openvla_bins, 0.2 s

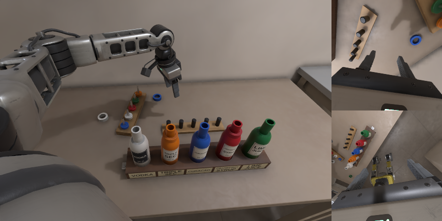R 323 -67 64, 0 71 71, 81 42 -42, 110. L 26 -85 636, 19 63 75, -41 -64 65, 62. Base. Head 36 45. Camera 1300, 0 -71 -71

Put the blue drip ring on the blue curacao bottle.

128 128 128 128 128 128 255 105 118 164 128 128 128 143 128 128 128 128 128
